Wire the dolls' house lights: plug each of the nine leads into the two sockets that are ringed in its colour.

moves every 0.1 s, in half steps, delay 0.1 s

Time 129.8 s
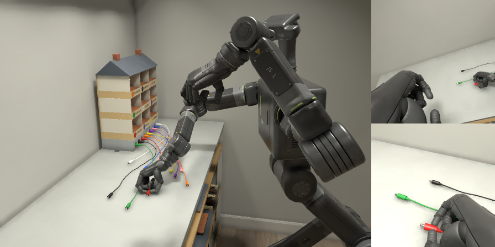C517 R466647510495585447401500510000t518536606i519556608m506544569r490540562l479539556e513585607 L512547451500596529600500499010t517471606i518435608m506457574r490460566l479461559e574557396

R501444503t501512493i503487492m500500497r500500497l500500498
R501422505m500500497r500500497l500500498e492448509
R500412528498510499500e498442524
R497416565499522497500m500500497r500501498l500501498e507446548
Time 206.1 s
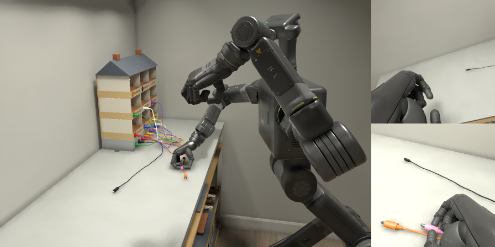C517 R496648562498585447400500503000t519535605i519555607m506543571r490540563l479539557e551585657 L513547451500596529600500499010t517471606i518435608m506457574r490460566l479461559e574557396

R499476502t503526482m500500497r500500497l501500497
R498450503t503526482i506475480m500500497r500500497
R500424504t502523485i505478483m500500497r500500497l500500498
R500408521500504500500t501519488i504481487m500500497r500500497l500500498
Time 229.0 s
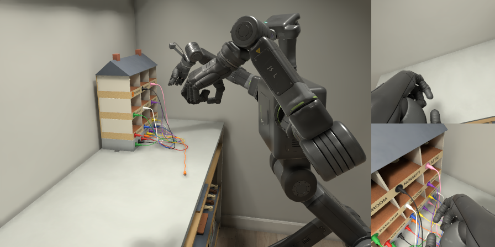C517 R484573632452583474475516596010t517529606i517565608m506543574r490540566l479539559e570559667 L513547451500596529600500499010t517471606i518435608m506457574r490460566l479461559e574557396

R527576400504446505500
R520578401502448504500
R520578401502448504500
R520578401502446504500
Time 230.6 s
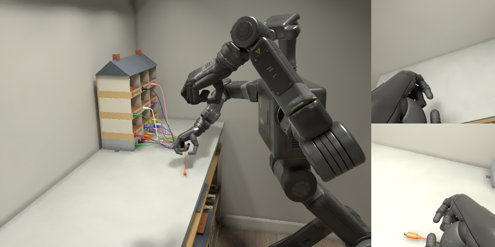C517 R500636561496584447400501508010t517529606i517565608m506543574r490540566l479539559e552581658 L512547451500596529600500499010t517471606i518435608m506457574r490460566l479461559e574557396

R501516498
hold
hold
hold
hold
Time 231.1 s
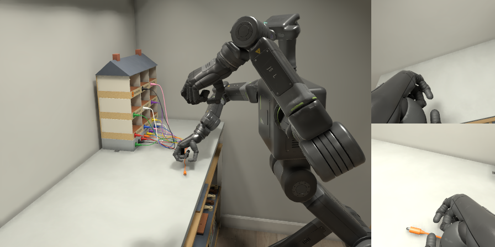C517 R500638561496585447400501508010t517529606i517565608m506543574r490540566l479539559e551581658 L512547451500596529600500499010t517471606i518435608m506457574r490460566l479461559e574557396

hold
R498498503
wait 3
R499512478499492502500
R495528456501486503500
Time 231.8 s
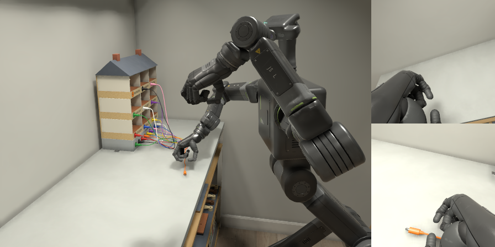C517 R500640558497584447400500505010t517529606i517565608m506543574r490540566l479539559e550581657 L512547451500596529600500499010t517471606i518435608m506457574r490460566l479461559e574557396

R496538451502484501500
R496538463500488500500
R498532480500494500500
R500526493
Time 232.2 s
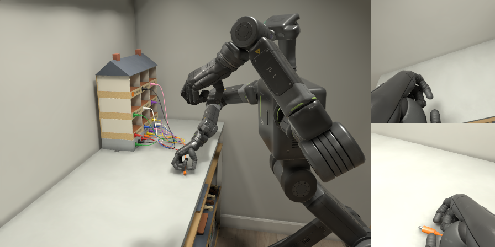C517 R499647551501585447400500498010t517529606i517565608m506543574r490540566l479539559e544587652 L512547451500596529600500499010t517471606i518435608m506457574r490460566l479461559e574557396

R500516500
R502506501
hold
hold
Rt500504501i500495500
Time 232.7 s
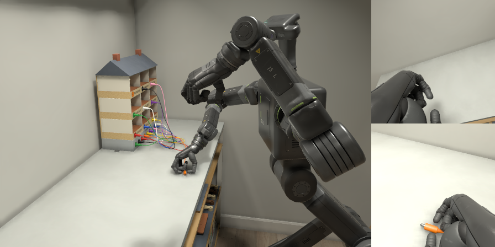C517 R499648552501585447400499498010t517529606i517565608m506543574r490540566l479539559e544588652 L512547451500596529600500499010t517471606i518435608m506457574r490460566l479461559e574557396

hold
Ri501495500
Rt500502500i501495500
Ri501495500
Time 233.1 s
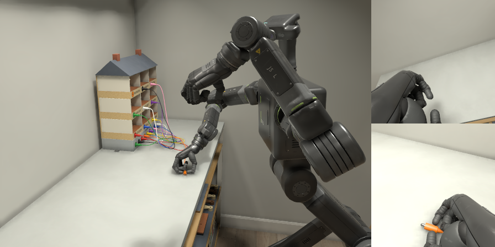C517 R500648551501585447400500498003t518533606i518559608m506543574r490540566l479539559e544588652 L512547451500596529600500499010t517471606i518435608m506457574r490460566l479461559e574557396

Rt499502500i500495500
Rt500503498i501496498
Rt501515492i503486491m500500498r500500498l500500498
Rt503524484i505478483m500500497r500500497l501500497
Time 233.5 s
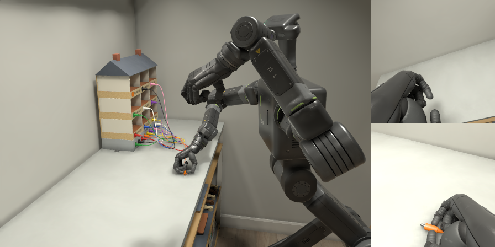C517 R500648551501585447400500498000t518535605i519556607m506543573r490540565l479539558e544589652 L512547451500596529600500499010t517471606i518435608m506457574r490460566l479461559e574557396

Rt503525484i505477483m500500497
R501490503t503525483m500500497r500500497l501501497
R501474503t504526482i506476481m500500497r500500497
R499448502t503524483m500500497l500500498e496466507
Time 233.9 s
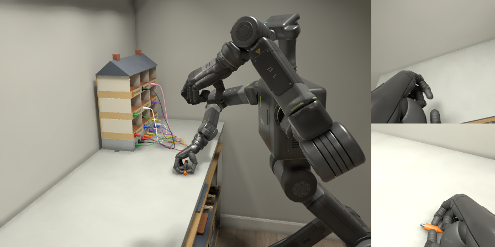C517 R500646552501585447400500498000t518536606i519556608m506544569r490540561l479540555e544588652 L512547451500596529600500499010t517471606i518435608m506457574r490460566l479461559e574557396

R498424503t503520486i505480484m500500497r500500497l500500498e495452509
R494404515498506499500t502516490i504484489m500500497l500500498e503442515
R486392536499516497500t501512493i503488492m500500497r500501497l500501498e517438526
R477390560499526495500m500500497l500501498e533436531
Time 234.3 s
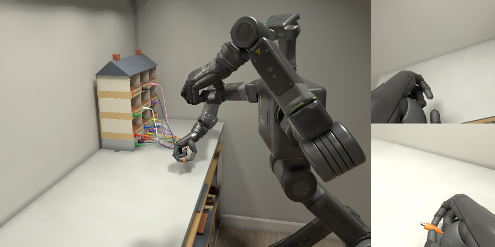C517 R498629555499585447400500503000t518536606i519556608m506544566r491540558l479540553e545577655 L512547451500596529600500499010t517471606i518435608m506457574r490460566l479461559e574557396

R472396576497534494500t501513492i503487491m500500497r499501498e546440533
R469404586498538492500t502516490i504484489m500501498r499501499l500501499
R467404589498540492500t502519488i504482487
R464404590498542492500t503521486i505480485r500502499
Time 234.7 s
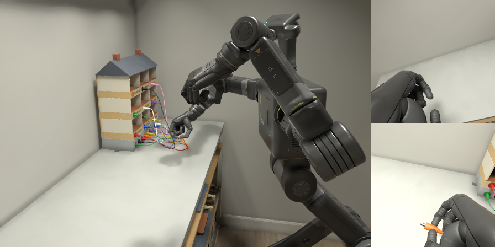C517 R492609571489584447404505528000t518535606i519556608m506544563r490542556l478541551e554566661 L512547451500596529600500499010t517471606i518435608m506457574r490460566l479461559e574557396

R463406587498540492500t503523483i505478482
R463406587498540492500t503526481i506476480
R463406587498540492500
R463406587497542494500t503523484i505478482
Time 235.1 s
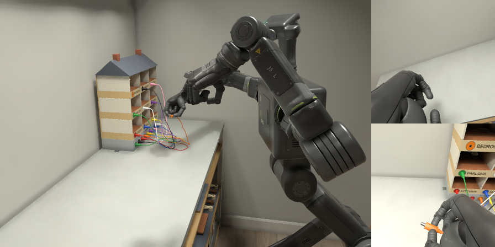C517 R484590588479584450416511553000t517536606i519556608m506545563r490543556l478542551e560560664 L512547451500596529600500499010t517471606i518435608m506457574r490460566l479461559e574557396

R463406587495542493500t504525481i506476480e499468497
R461414584495548493500e489466491 Le504496500
R457432575493554492500e472470484
R456460560493558492500t503523484i505478482e459478479
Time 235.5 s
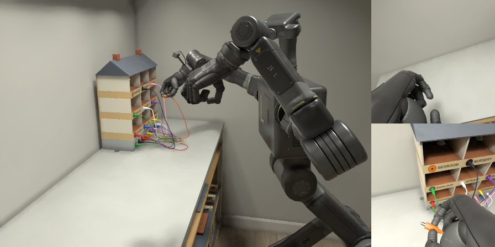C517 R476573605468583455438518577000t517536606i519556608m506545563r490543556l478542551e558554662 L513547451500596529600500499010t517471606i518435608m506457574r490460566l479461559e574557395

R453480545491558492500t504525482i506476480e455476474
R454496531490560494500t504525481
R457506526491560495500t504524483i506477481
R459510523491560495500t503520486i505480485m500501499r500501499l500501499
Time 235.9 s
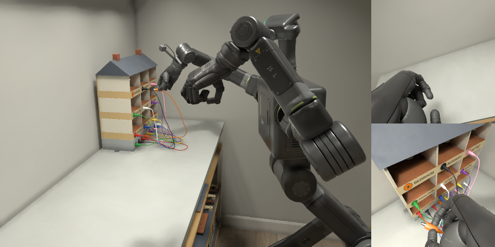C517 R467571613456582465475526593000t517536606i519556608m506545563r490543556l478542551e549551657 L512547451500596529600500499010t517471606i518435608m506457574r490460566l479461559e574557396

R458510522490560494500t503516490i504484489m500501498r500501498
R450512522490558494500t502512493i503488492
R440518523491552495500t502511493m501500500r499500500
R436522523495538497500m500500501
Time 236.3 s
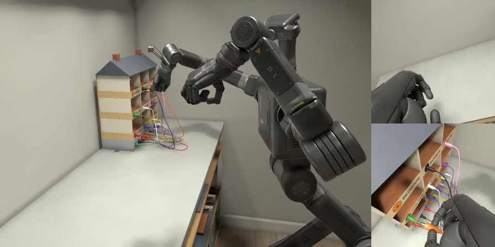C517 R455575618447582480517534593000t518535606i519556608m507545561r490544555l478543550e538549649 L512547451500596529600500499010t517471606i518435608m506457574r490460566l479461559e574557396

R436522519496520500500t501513492i503487491
R453516514t502516490i504485489m500500501r500500501l500499501e475496479
R477508508t502519488i504482487e490496490
R496498502t503521486i505480485
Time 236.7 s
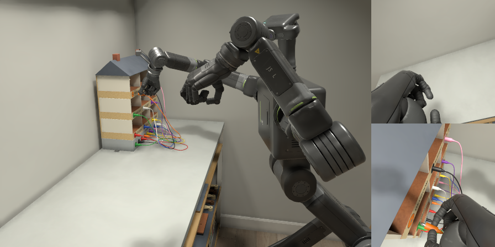C517 R446578621446582481522535591000t518535606i519556608m507545562r490544556l477542551e532549644 L512547451500596529600500499010t517471606i518435608m506457574r490460566l479461559e574557396

R503498502502500501500t502518489i504483488r500500499l501500500
Rt501513493i503487492m500500499l501501499
R502498501t501512494i503488493
Rm499500500
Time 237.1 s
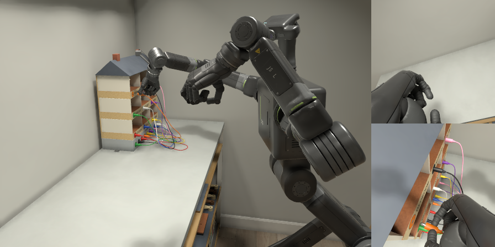C517 R446578621446582482522534591000t518535606i519555608m507545561r490543555l478543550e532550644 L512547451500596529600500499010t517471606i518435608m506457574r490460566l479461559e574557396

R500498500t501512493m500500501l500500501
R492502502499496497500
R485506503499494495500
R482506503499494495500
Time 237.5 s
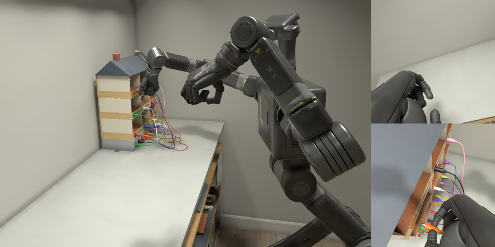C517 R445578621448583481521534592000t518535606i519556608m507545562r490543555l478542551e531550643 L512547451500596529600500499010t517471606i518435608m506457574r490460566l479461559e574557396

R484500504
R486498504
R488498505
hold
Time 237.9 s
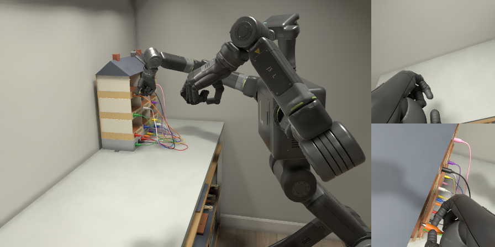C517 R442579622449584480520534592000t518535606i519555608m507545562r490543555l478543551e529550641 L512547451500596529600500499010t517471606i518435608m506457574r490460566l479461559e574557396

Rt502514493i503487492r500500501l501499500
Rt502516491i503485490
Rt503519488i504482487
Rt503521486i504480485
